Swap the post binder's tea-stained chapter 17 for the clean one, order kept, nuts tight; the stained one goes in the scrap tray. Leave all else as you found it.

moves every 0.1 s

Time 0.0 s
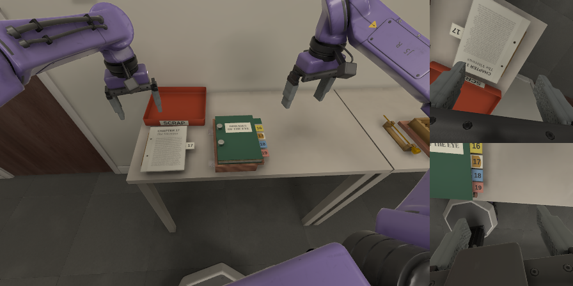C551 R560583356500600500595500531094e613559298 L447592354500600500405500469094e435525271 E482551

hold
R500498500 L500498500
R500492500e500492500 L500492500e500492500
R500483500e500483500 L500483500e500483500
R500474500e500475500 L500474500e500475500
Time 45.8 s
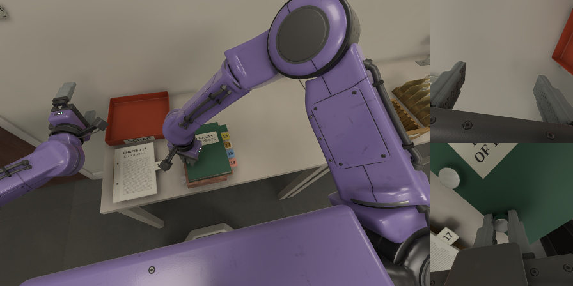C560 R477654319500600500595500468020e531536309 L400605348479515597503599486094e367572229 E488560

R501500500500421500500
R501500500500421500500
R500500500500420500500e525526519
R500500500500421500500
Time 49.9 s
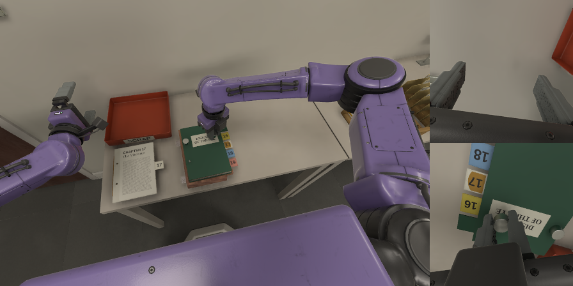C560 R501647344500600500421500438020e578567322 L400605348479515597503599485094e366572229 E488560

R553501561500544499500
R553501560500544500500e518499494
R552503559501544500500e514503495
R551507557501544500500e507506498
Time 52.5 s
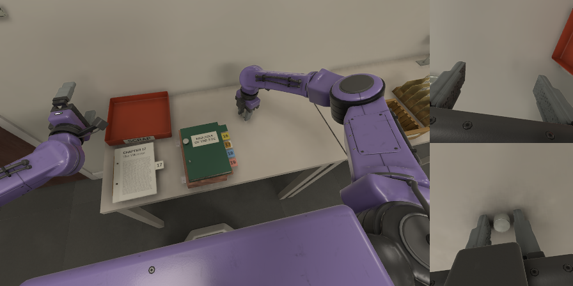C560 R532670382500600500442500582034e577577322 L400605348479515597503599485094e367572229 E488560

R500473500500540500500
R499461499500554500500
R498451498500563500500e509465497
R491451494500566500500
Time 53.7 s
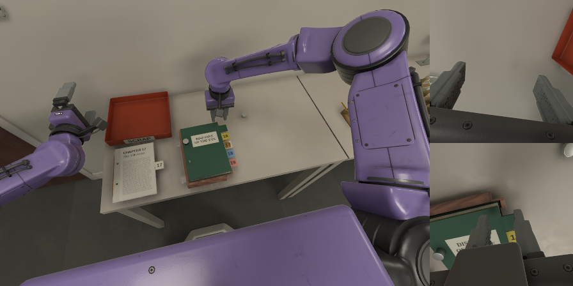C560 R501647359500600500600500508034e562548321 L400606348479515597503599485094e367572229 E488560

R438498454500569501500
R439498455499568501500
R440498455500567501500
R447498461500559500500e444485476
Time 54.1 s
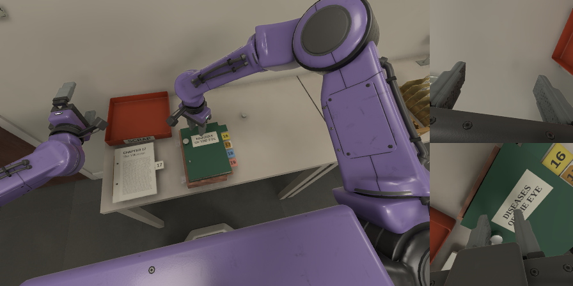C560 R482646345500600500578500438034e542539315 L400605348479515597503599485094e367572229 E488560

R459498469500545500500
R474499481500529500500
R487499490499515501500
hold
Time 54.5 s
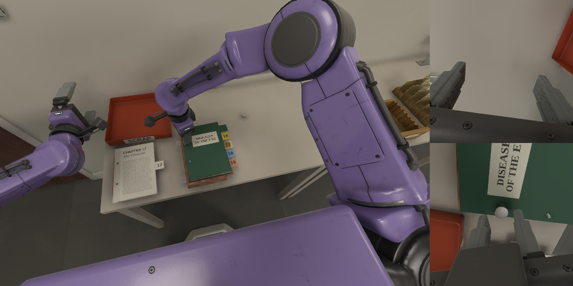C560 R473646338501600500553500415034e531537310 L400605348479515597503599486094e367572229 E488560

hold
hold
R500500500500500500500
R500501500
R500503500
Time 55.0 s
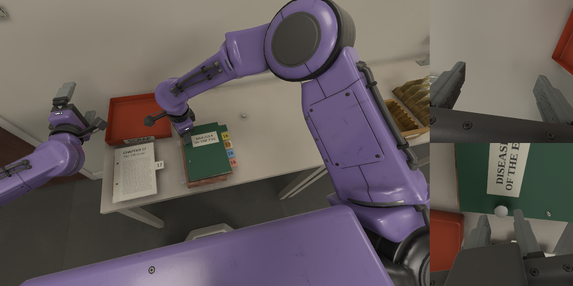C560 R473646338500600500553500415034e531537310 L400605348479515597503599486094e367572229 E488560

R501506500
R501512500
R501516501
R501518501
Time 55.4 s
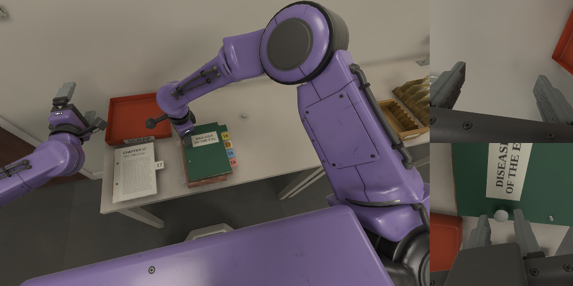C560 R473649338500600500553500415034e530539310 L400605348479515597503599486094e367572229 E488560

R500516500
R500513500
R500509500
hold
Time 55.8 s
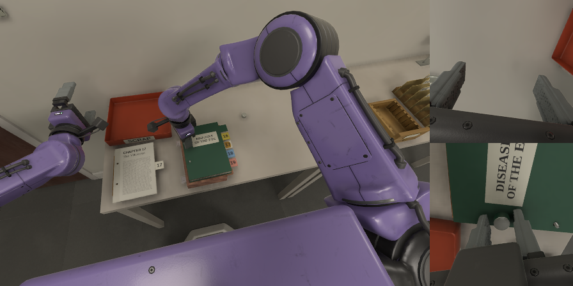C560 R473654338500600500553500415034e528542311 L400605348479515597503599486094e367572229 E488560

R500502500500500500466
hold
hold
hold
R500500500500496500500
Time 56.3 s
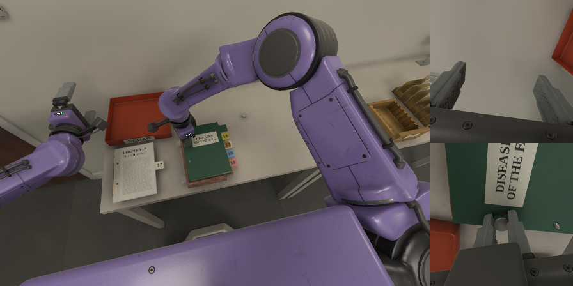C560 R473654338500600500553500415020e528542311 L400605348479515597503599486094e367572229 E488560

R500500500500476500500
R501500500500452500500e516510512
R501500500500432500500
R501500500500423500500e525519518
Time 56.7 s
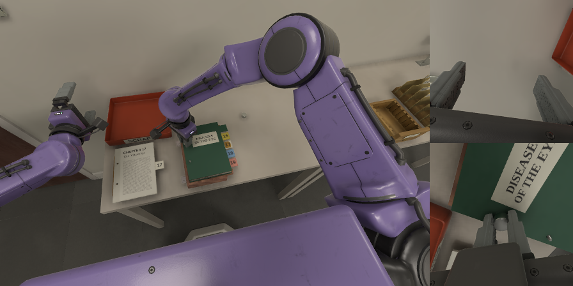C560 R473654338500600500575500434020e532544314 L400605348479515597503599486094e367572229 E488560

R501500500500421500500
R501500500500420500500
R501500500500420500500e521521513
R500500500500420500500
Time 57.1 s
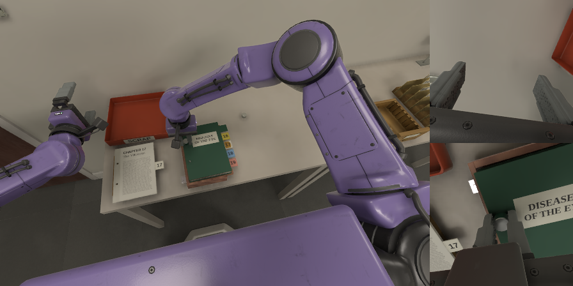C560 R473654338500600500596500526020e538550318 L400605348479515597503599485094e367572229 E488560

R500500500500420500500e520524511
R500500500499420500500
R500500500500420500500e517523508
R500500500500420500500
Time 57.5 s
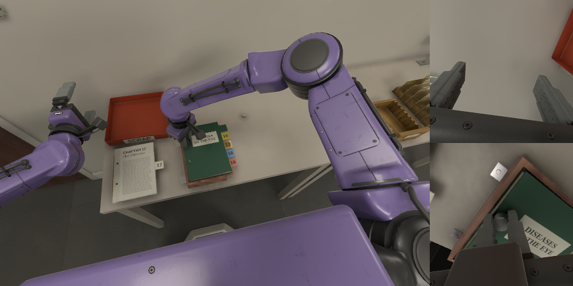C560 R473654338500600500540500592020e544557321 L400605348479515597503599485094e367572229 E488560

R501500500500421500500e515523506
R501500500500421500500
R501501500500421500500e511522504
R500501499500420500500
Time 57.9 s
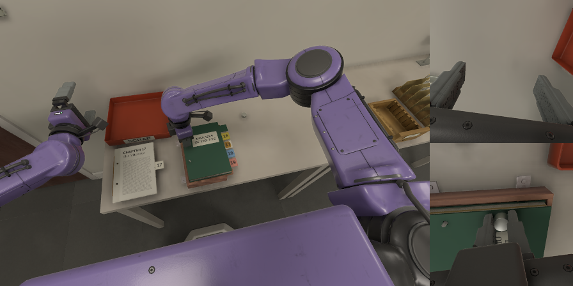C560 R473654338500600500455500589020e548564323 L400605348479515597503599485094e367572229 E488560

R500501499500420500500e509522503
R500501499500420500500
R500501499500420500500e507521501
R501501499500420500500
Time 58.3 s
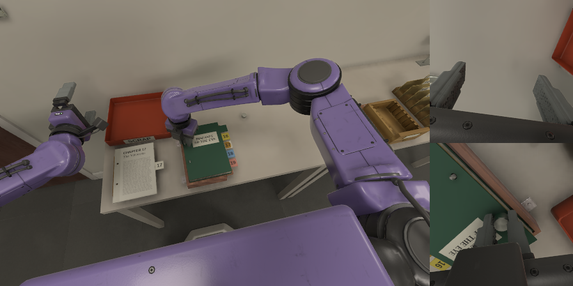C560 R473654338500600500402500521020e551571324 L400606348479515597503599486094e367572229 E488560

R501501499500420500500e507519500
R501501499500420500500
R501501499500420500500e506519499
R501501499500424500500
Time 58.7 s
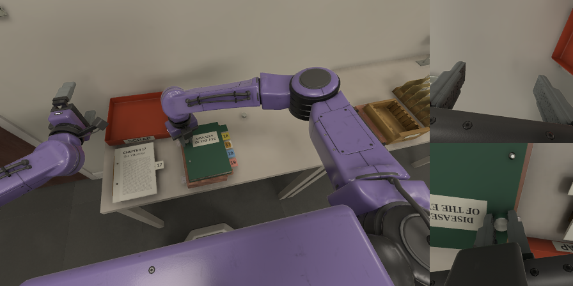C560 R473654338500600500422500438020e553576324 L400605348479515597503599485094e367572229 E488560

R501501499500445500500
R501501499500469500500
hold
hold
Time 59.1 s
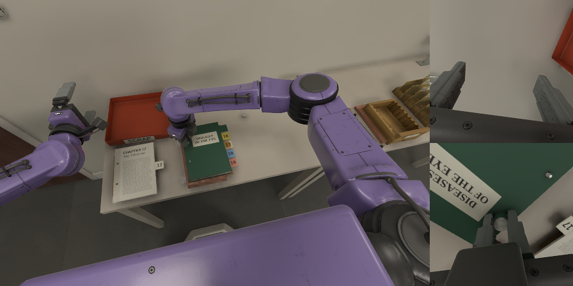C560 R473654338500600500460500408020e553578323 L400605348479515597503599486094e367572229 E488560

hold
hold
R501501499500500500512
hold
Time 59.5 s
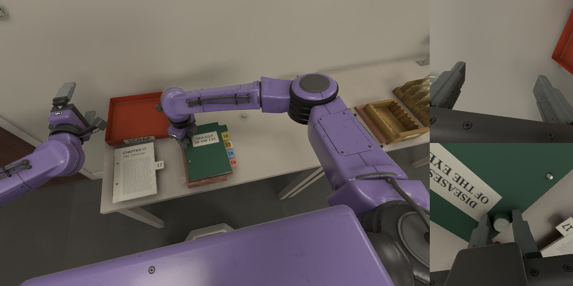C560 R473654338500600500461500408032e553579323 L400605348479515597503599486094e367572229 E488560

hold
hold
R500500500500514500500e500500500
R500500500500537500500
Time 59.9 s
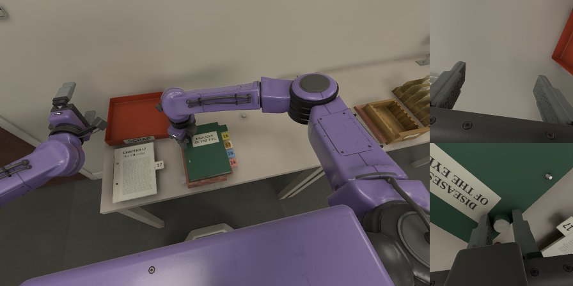C560 R473654338500600500455500411032e553579323 L400605348479515597503599486094e367572229 E488560

R500500500500560500500e496489501
R500499500500573500500e496486501
R500499500500578500500
R500500500500580500500e496483500
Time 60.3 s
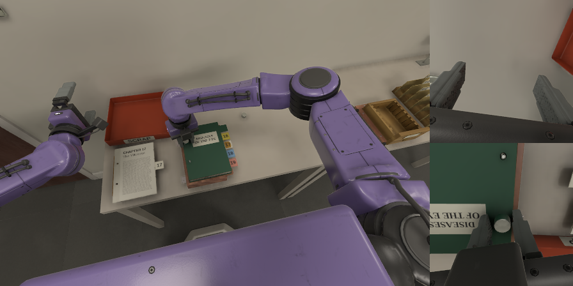C560 R473654338500600500405500468032e552575324 L400605348479515597503599486094e367572229 E488560

R500500500500580500500 Le500500500
R500500500500580500500
R500500500500580500500e493482499
R500499500500580500500
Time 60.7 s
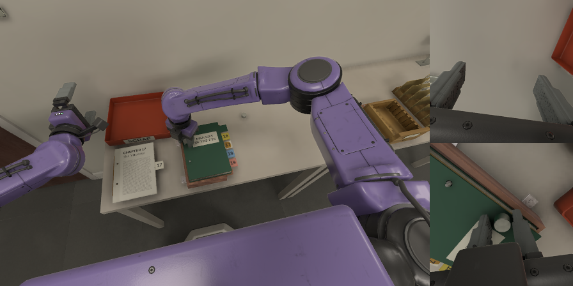C560 R473654338500600500410500544032e550569324 L400606348479515597503599485094e367572229 E488560

R500499500500580500500e491481498
R500499500500580500500
R500500500499580500500e489483497
R500500500499580500500
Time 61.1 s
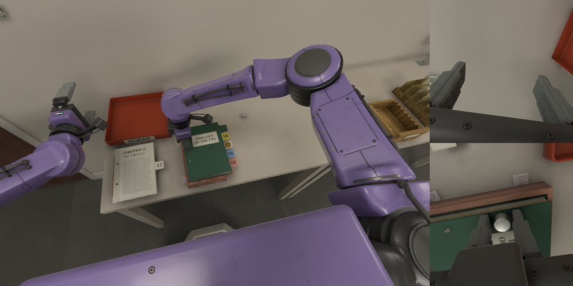C560 R473654338500600500478500597032e547563323 L400605348479515597503599486094e367572229 E488560

R500500500500580500500e488481495
R500500500500579500500
R500500500500579500500
R500499500500579500500e484480492
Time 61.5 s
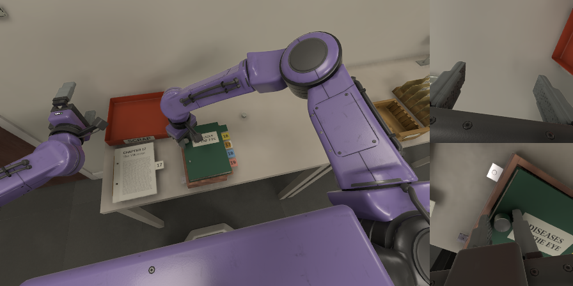C560 R473654338500600500569500572032e543556321 L400605348479515597503599486094e367572229 E488560

R500499500500580500500
R500499500500580500500
R500500500500580500500e482480488
R500500500500580500500
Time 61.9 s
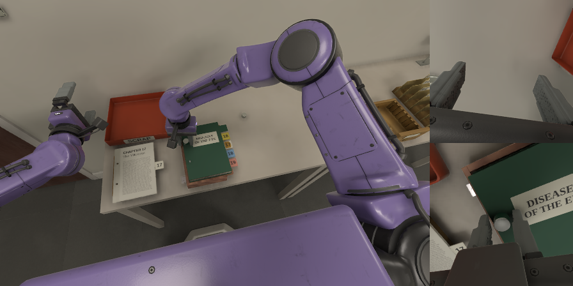C560 R473654338500600500600500491032e537549317 L400605348479515597503599486094e367572229 E488560

R500500500500580500500
R500500500500580500500e478483484
R500499500500566501500
R500499500500543501500
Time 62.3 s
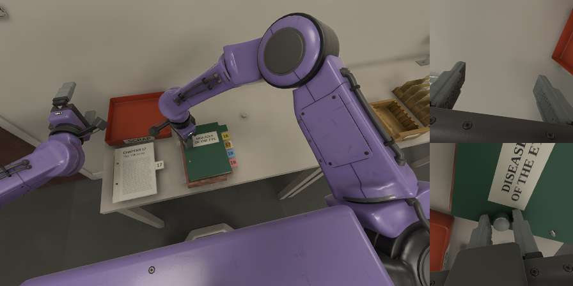C560 R473654338500600500561500421032e530543312 L400605348479515597503599486094e367572229 E488560

R501499501500520500469
R501500500500506500500
hold
hold
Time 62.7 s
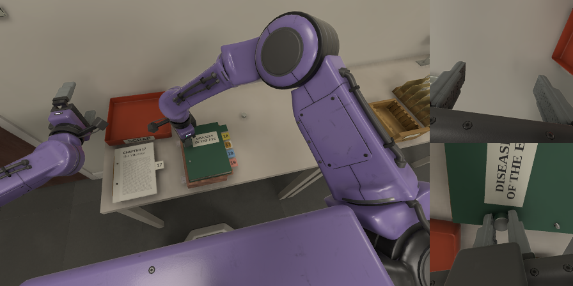C560 R473654338500600500552500415020e529542311 L400605348479515597503599485094e367572229 E488560

R500500500500486500500
R500500500500463500500
R500500500500440500500e518512513
R500500500500427500500
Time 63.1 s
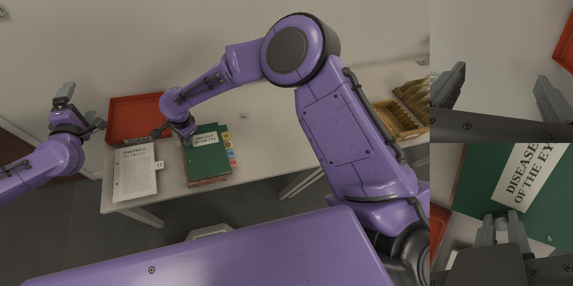C560 R473654338500600500582500443020e531544313 L400605348479515597503599486094e367572229 E488560

R500500500500422500500e524520517
R500500500500421500500
R500500500500420500500e523524515
R501500500500420500500
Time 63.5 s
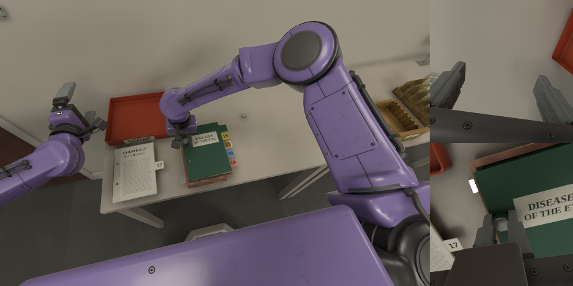C560 R473654338500600500599500516020e538550318 L400605348479515597503599486094e367572229 E488560

R501500500500420500500
R501500500500421500500e517522509
R500500500500421500500
R500500500500421500500e515523507
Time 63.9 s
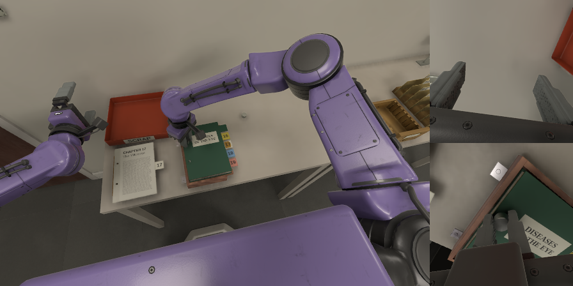C560 R473654338500600500541500591020e544557321 L400605348479515597503599485094e367572229 E488560

R500500500500420500500
R500500500500420500500e513523505
R500500500500420500500
R500501500500420500500e511521503
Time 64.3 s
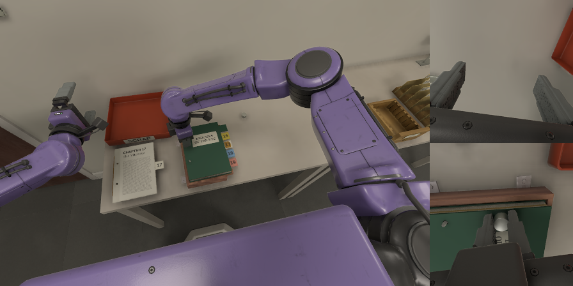C560 R473654338500600500455500589020e548564323 L400605348479515597503599485094e367572229 E488560

R500501500500420500500e510522503
R500501499500420500500
R500501499500421500500e508520501
R501501499500421500500
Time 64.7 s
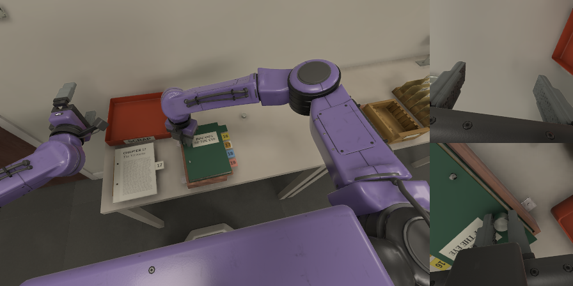C560 R473654338500600500402500521020e550570324 L400606348479515597503599485094e367572229 E488560

R501501499500420500500e508519500
R501501499500420500500
R501501499500420500500e506520499
R501501499500420500500
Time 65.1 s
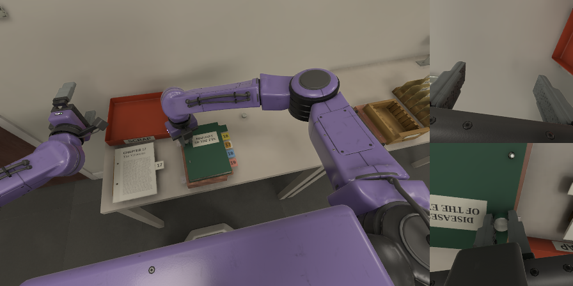C560 R473654338500600500422500438020e553576324 L400606348479515597503599486094e367572229 E488560

R501501499500433500500
R501501499500457500500
hold
hold
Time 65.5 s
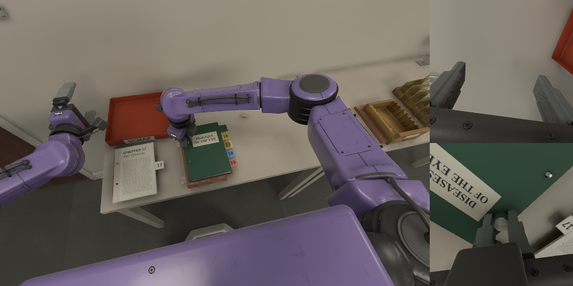C560 R473654338500600500460500409020e553579323 L400606348479515597503599485094e367572229 E488560

hold
hold
R502501499500500500512
hold
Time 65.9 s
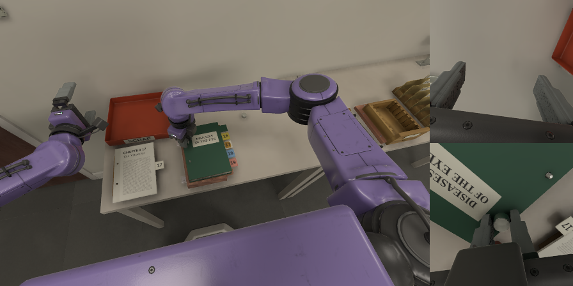C560 R473654338500600500460500408032e553579323 L400605348479515597503599486094e367572229 E488560

hold
R500500500
R499500500500504500500e498501500
R499500500500525500500e499499500
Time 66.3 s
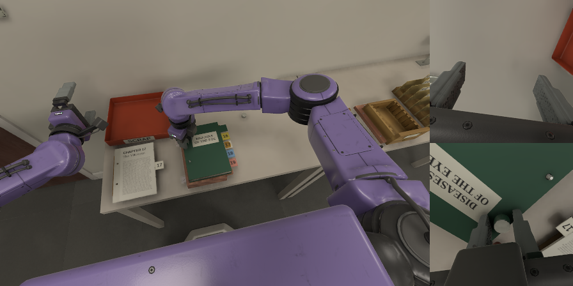C560 R473654338500600500459500409032e553579323 L400605348479515597503599486094e367572229 E488560

R500500500500549500500
R501499500500568500500e497489501
R500499500500576500500
R500500500500579500500
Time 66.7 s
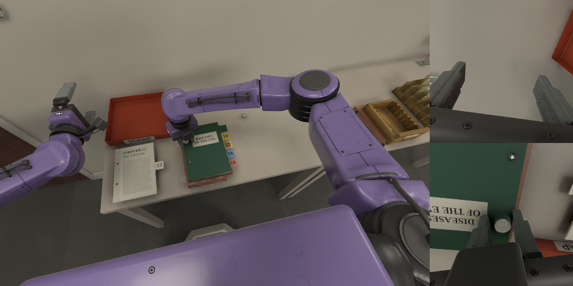C560 R473654338500600500414500448032e553576324 L400606348479515597503599486094e367572229 E488560

R500500500500580500500e493483501
R500500500500580500500 Le500501500
R500499500499580500500e495483499
R500499500499580500500
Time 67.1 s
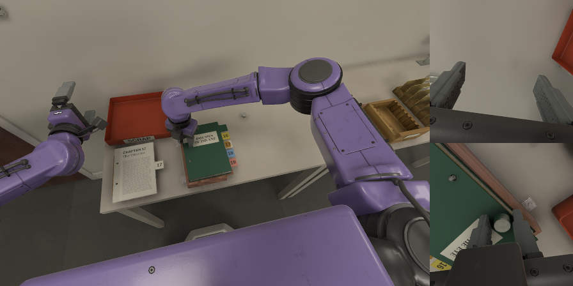C560 R473654338500600500406500534032e551570324 L400605348479515597503599486094e367572229 E488560

R500500500500580500500e493481498
R500500500500580500500
R500499500500580500500e492481497
R500500500500580500500
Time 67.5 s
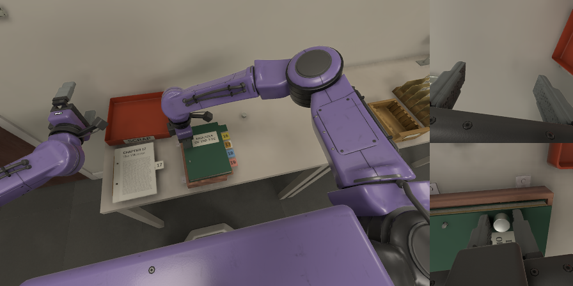C560 R473654338500600500478500597032e548563323 L400605348479515597503599486094e367572229 E488560

R500500500500580500500e489482496
R500499500500580500500
R500499500500579500500e488480494
R500499500500579500500
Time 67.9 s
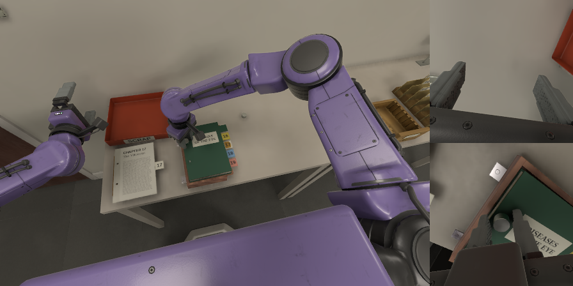C560 R473654338500600500561500579032e544557321 L400605348479515597503599486094e367572229 E488560

R500500500499579500500e485479491
R500500500500580501500e483479490
R500500500500580501500
R500500500500580500500e481481488
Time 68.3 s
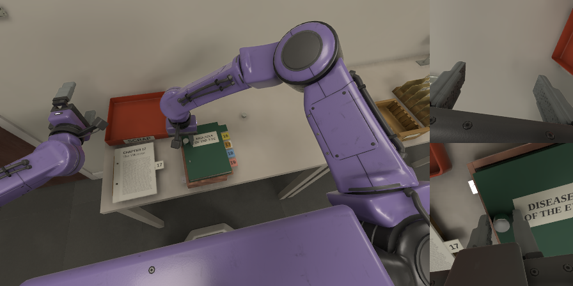C560 R473654338500600500600500503032e538550318 L400605348479515597503599485094e367572229 E488560

R500499500500580500500
R500499500500580500500
R500499500500576500500e479484485
R500500500500555500500
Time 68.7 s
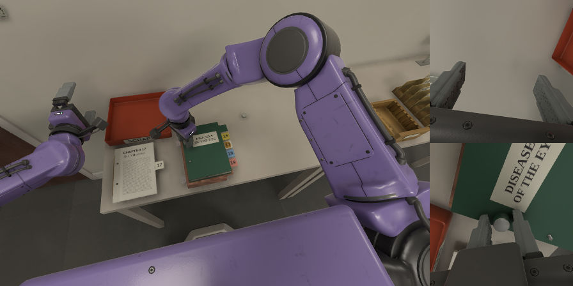C560 R473654338500600500566500425032e531544313 L400605348479515597503599486094e367572229 E488560

R500500500500531500468
hold
hold
hold
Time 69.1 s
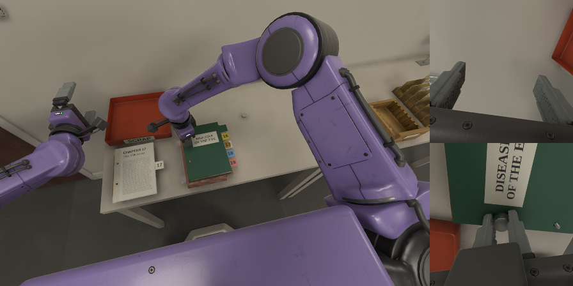C560 R473654338500600500552500415021e529543312 L400605348479515597503599486094e367572229 E488560

R501500500500495500500
R501500500500475500500
R501500500500451500500
R501500500500432500500e521515515
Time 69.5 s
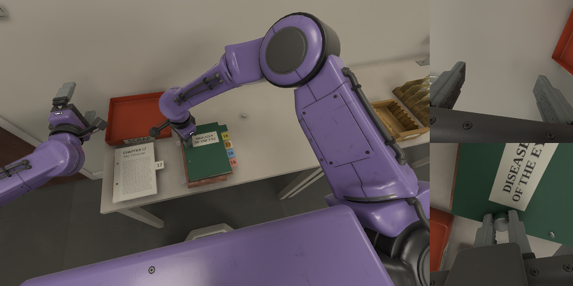C560 R473654338500600500576500434021e531544313 L400605348479515597503599486094e367572229 E488560

R501500500500424500500
R501500500500421500500e523521516
R500500500500421500500
R500500500500420500500e521523513
